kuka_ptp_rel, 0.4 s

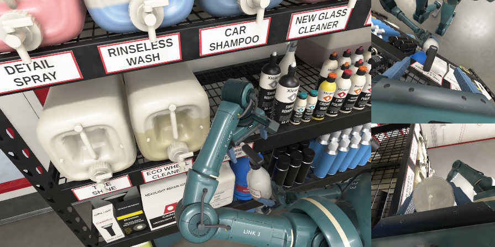R joints 35 4 -85 84 30 46 4, 305 219 775, 7 77 64, -99 12 -3, 77. L joints -36 113 86 104 -43 115 -110, 298 290 1045, 0 -26 -97, -27 93 -25, 110. Torso joints 169. Camera -114 564 1552, 74 -16 -65, -27 -96 -7

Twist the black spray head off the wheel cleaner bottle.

R: PTP_REL {A1 0.01, A2 -0.02, A3 0.00, A4 -0.05, A5 0.00, A6 0.01, A7 0.02}
R: GRIP(66.8)
L: PTP_REL {A1 -2.21, A2 -2.78, A3 -2.53, A4 12.29, A5 -3.45, A6 -8.39, A7 -0.51}
L: GRIP(54.9)
